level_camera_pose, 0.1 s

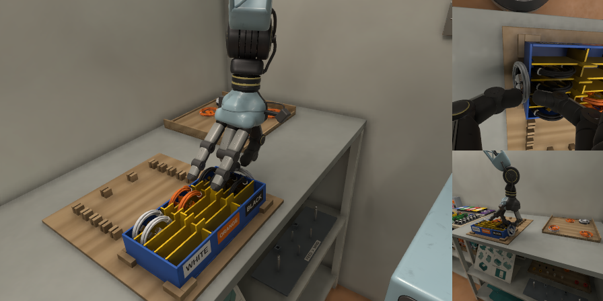R 11 391 623, -10 99 -13, -59 -17 -79, 13, tips 0 -19 157, 30 125 157, 0 17 160, -30 125 157. Base. Camera 1339, -3 49 87, 100 5 0
R503598406490599487441483421013t500500500i500500500m500500500r500500500 B500500500

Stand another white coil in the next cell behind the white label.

R503599406490599487440484422013t500500501i500499501m500499500
